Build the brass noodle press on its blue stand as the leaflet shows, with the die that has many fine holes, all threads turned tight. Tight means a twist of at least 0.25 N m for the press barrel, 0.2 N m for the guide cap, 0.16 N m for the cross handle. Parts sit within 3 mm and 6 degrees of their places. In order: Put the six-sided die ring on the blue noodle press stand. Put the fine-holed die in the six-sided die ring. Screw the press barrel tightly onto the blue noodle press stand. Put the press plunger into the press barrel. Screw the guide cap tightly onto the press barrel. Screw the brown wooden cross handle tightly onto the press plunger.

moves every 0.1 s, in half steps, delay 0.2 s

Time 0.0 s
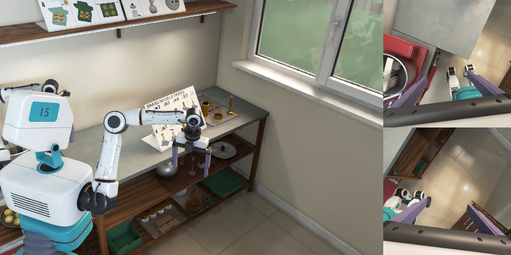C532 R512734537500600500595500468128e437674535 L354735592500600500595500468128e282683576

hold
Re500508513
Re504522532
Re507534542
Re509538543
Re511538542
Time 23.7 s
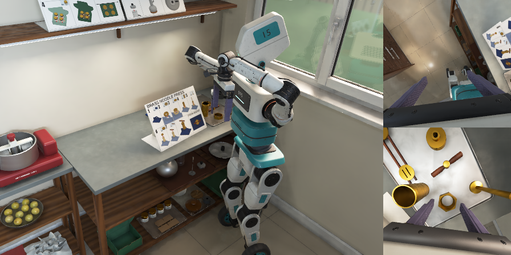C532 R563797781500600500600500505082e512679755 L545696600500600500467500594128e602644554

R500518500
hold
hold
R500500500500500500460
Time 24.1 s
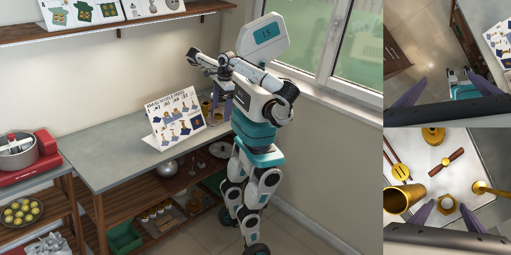C532 R564802781500600500600500504082e513683759 L545696601500600500467500594128e602644554

R500500500500500500460
R500500500500500500460
hold
R500500500500500500460
R500500500500500500490
R500500500500500500490
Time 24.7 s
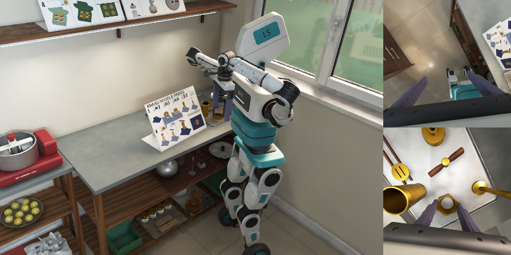C532 R564802781500600500600500504060e513683759 L545696600500600500467500594128e602644554

R500500500500500500490
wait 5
R500480500
R500456500
R498426500
R496406501
R489402506
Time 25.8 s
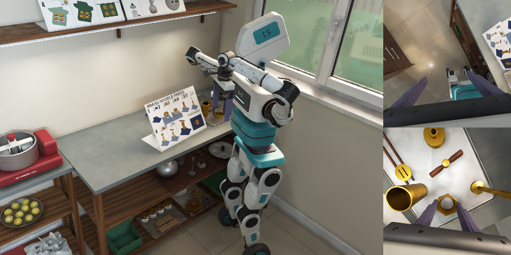C532 R564797781500600500600500504059e512680757 L545696601500600500467500594128e602644554

R475412516
R448442532500504500500
R420468543500508500500
R405482546500508500500
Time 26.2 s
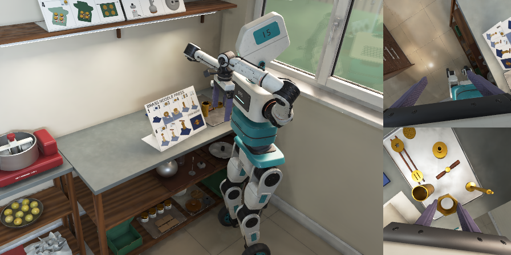C532 R561777782500600500600500504059e510671743 L545696600500600500467500594128e602644554

R399484544500508502500
R398486537500510502500
R395486531500512502500
R393484522502512500500
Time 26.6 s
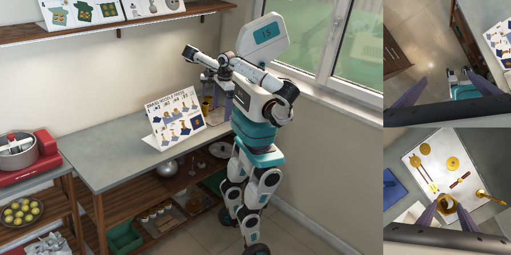C532 R541772792500600500600500498059e507671734 L545696601500600500467500594128e602644554

R392486516502512500500
R391488508500512502500e493512481
R390492501500512502500e494512485
R390496493502512502500e493518483
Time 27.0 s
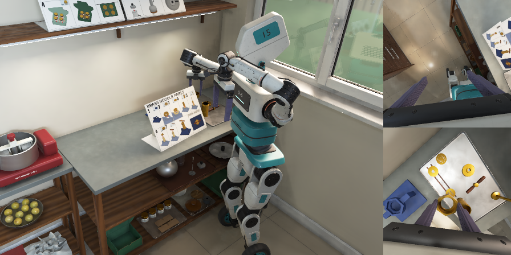C532 R518769797501600500599499489059e505675727 L545696600500600500467500594128e602644554

R391500485502512502500e493522483
R395508476500512502500e494522487
R395514472500512502500
R396518466500510502500
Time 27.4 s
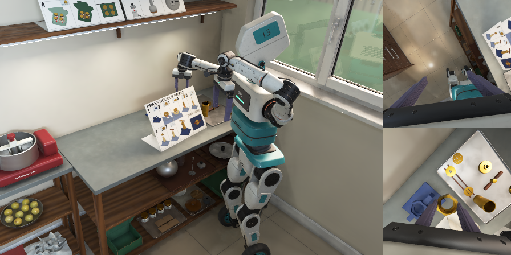C532 R493768795501600500598499480059e503679724 L545696600500600500467500594128e602644554

R403522461500508502500
R423536464
R444546474502504502500e496530501
R470544487
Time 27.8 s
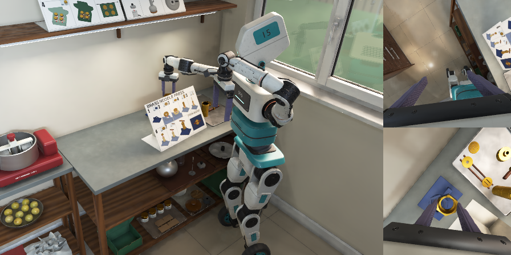C532 R471772788501600500596499473059e502687722 L545696601500600500467500594128e602644554

R490536496
R500520500
hold
R502498500
